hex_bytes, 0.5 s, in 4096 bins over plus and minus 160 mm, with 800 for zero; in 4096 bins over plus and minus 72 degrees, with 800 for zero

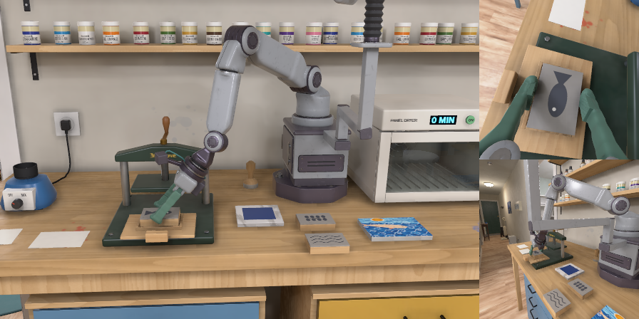R -191 424 1012, -63 77 -3, -6 -1 100, 63. Camera 491, 0 28 96, 100 0 0

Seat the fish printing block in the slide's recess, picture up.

7B57FD8618008008007EC
